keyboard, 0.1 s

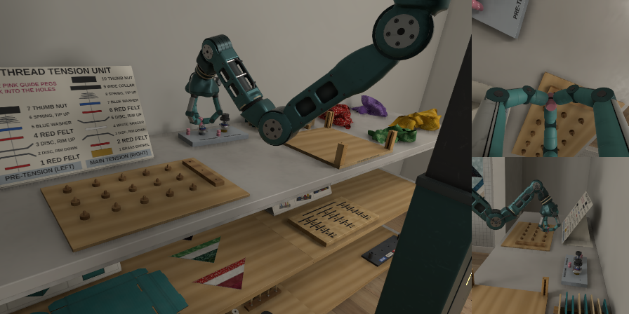R -84 307 1008, -2 100 1, 52 1 -85, 10, tips 0 -13 135, 12 7 136, -11 7 136. Base. Camera 431, 3 37 93, 100 -9 0

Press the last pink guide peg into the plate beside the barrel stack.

> d7 w21 e4 x10
